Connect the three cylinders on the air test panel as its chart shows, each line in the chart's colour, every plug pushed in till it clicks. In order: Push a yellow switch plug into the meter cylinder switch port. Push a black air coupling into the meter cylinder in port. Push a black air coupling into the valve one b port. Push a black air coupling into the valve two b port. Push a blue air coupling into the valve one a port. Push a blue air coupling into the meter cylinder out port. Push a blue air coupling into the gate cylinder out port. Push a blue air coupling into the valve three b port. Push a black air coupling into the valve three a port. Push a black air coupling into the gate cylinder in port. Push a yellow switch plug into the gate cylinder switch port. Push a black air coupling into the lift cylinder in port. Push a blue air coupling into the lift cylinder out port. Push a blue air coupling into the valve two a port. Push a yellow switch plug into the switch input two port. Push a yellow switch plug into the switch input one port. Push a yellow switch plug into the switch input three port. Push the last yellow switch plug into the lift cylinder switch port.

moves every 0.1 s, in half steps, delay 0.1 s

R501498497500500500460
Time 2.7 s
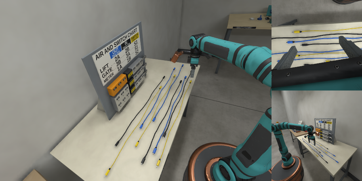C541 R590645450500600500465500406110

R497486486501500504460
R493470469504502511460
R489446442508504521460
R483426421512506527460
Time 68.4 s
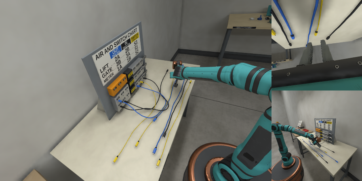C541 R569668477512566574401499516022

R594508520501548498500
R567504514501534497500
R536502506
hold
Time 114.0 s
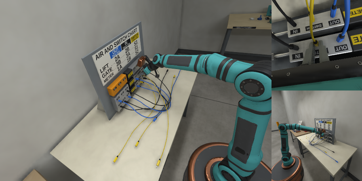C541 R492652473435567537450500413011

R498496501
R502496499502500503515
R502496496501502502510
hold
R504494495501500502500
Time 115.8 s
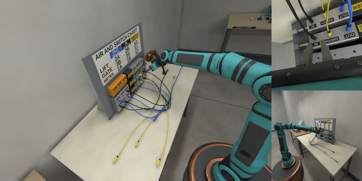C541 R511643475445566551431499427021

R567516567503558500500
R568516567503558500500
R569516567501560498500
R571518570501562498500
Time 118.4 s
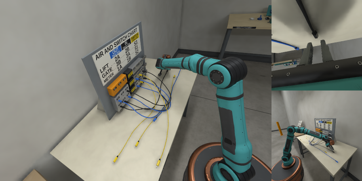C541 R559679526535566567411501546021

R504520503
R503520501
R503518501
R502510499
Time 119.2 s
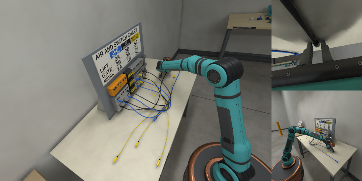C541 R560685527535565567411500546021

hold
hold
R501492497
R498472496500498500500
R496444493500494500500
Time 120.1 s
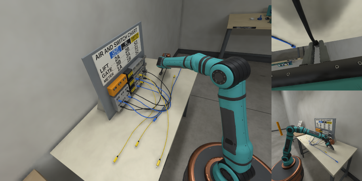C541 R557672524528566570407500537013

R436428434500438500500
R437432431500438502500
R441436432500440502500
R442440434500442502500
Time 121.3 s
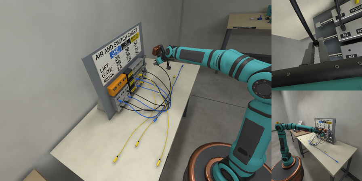C541 R524639488451566557425501434013

R413466463499452501500
R417486494498468501500
R433500511
R461504512
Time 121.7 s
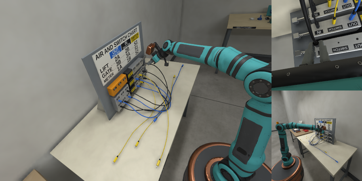C541 R509632481436566540448501415013

R484498505
hold
hold
hold
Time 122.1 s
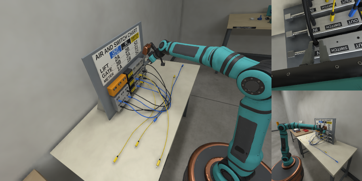C541 R504633483435566538450500413013

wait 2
R500498500
R495498503
R491498505
R490496503
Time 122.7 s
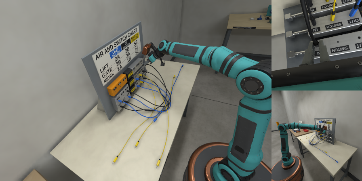C541 R503633484435566538450500414013

R490496503
R490496503
R491498505
R490498506
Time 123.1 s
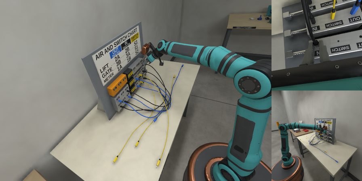C541 R502633485435566538450500413013

R488498507
R486498508
R488498507
hold
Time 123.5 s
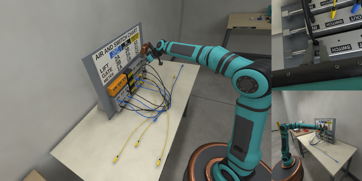C541 R500633485435566537450500413013

hold
R498498501
R502498499501500502514
R503498498501500502509
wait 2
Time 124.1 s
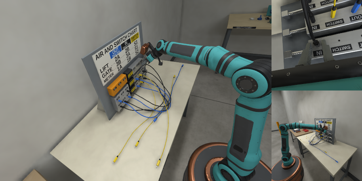C541 R500633486435566537450500413022

R503492494
R518478487
R539464480502502499500
R574454481502512499500
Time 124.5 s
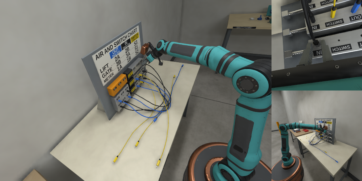C541 R501633485434566537450500413022

R602462492500524500500
R616494521500540500500
R617530552500552500500
R615556571500558500500
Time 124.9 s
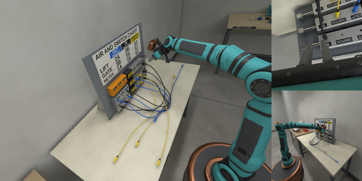C541 R518626484440565546439500421022

R614564574500562500500
R614564573501562499500
R615564573501564498500
R615562573501564498500
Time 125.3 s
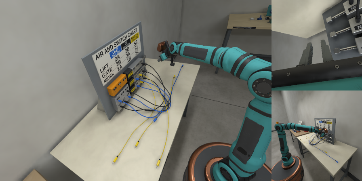C541 R539638498461566564414499449022

R615564571501564498500
R617564573501564498500
R617564571502564499500
R616562570502564498500
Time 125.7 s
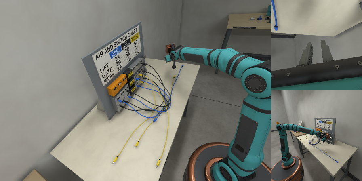C541 R560650511489566574401499486022

R616562566502562498500
R614560565502562498500
R611560561500560498500
R594550552499552498500
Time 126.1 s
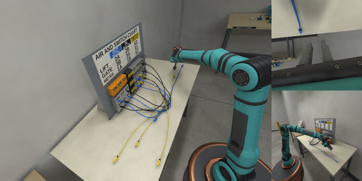C541 R581662524519566573403499525022

R571538538501540497500
R540520521501524497500
hold
R504500500
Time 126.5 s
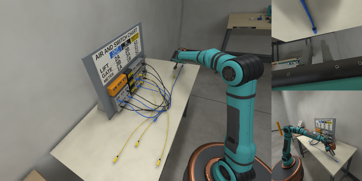C541 R595670532538566565413500550022

hold
hold
hold
R510508513
R518522526
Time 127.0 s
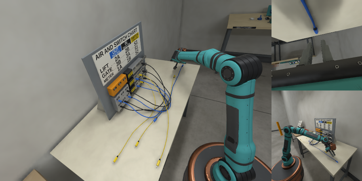C541 R596671532539566564414500551022

R526536540
R527538542
R521536532
R514532520
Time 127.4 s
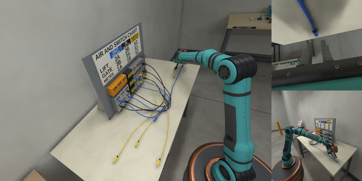C541 R599677539539566564414501551022

R507526508
R504520502
R503518501
R502518499
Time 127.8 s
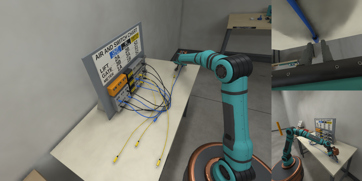C541 R601683542539566564414501551022

R502512499
hold
hold
R502498499500500500478
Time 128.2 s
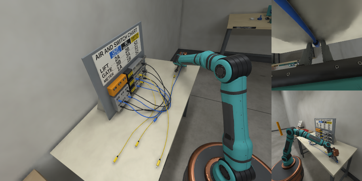C541 R601685542539566565414500551022

hold
hold
hold
R501492497
R500470496500498500500
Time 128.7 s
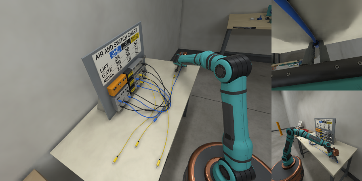C541 R601685542539566565414500551013

R492444491500496500500
R472416472501486502500
R447404452503476501500
R424410432503466501500
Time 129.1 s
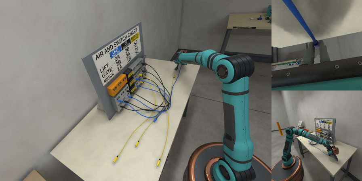C541 R600678541537566566412501548013

R409424420500460500500
R401436414498454501500
R397438411498454501500
R397438409501454502500
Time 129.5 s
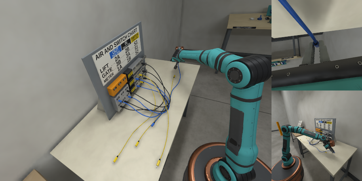C541 R584663527520565573403501526013

R397436409500454502500
R397438409500452502500
R398438408498452502500
R397438406498452502500
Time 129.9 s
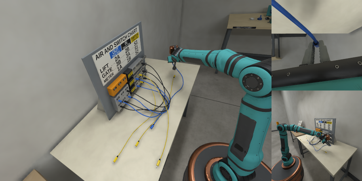C541 R564652511498565576400501497013

R398436406498452502500
R396438405500452502500
R397440404499452502500
R394444402499452502500
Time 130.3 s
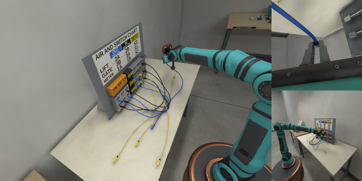C541 R545641494476566571406501467013

R395448400499452502500
R391460398499450502500
R390472396499448502500
R390486393499448502500
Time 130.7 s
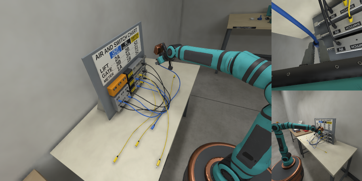C541 R526631476456566561420501441013

R388496397499450502500
R387506420499456501500
R388512450498464501500
R403516486498478501500
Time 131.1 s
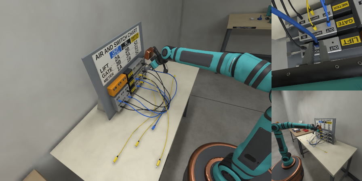C541 R505630458439565545441501419013

R423512509
R454506513498496501500
hold
hold
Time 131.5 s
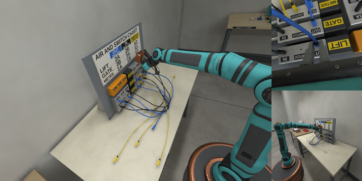C541 R490633457435566538450500414013

hold
hold
hold
hold
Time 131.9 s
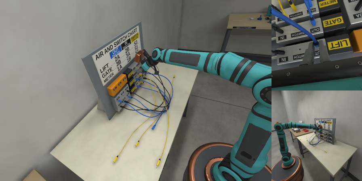C541 R489633457435566537450500413013

R500498500
R497498502
R493498504
R490498503
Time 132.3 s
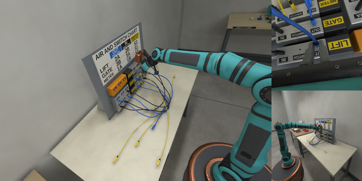C541 R489633458435566537450500413013

R490496503
R490496503
R491496505
R490496506
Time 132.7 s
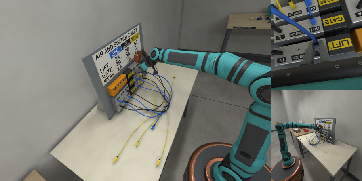C541 R487633459435566537450500413013

R488496507
R486498508
R486498508
hold
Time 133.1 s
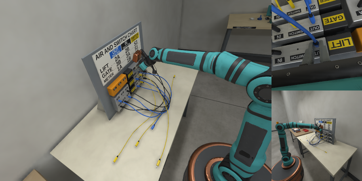C541 R486633460435567537451500413013

hold
R498498501
R502498499504502502515
R502498499504502502508
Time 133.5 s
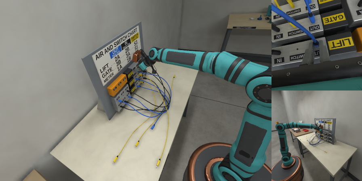C541 R485633460435566537450500413013

hold
R502496496
R506492494500500500500
R520478486
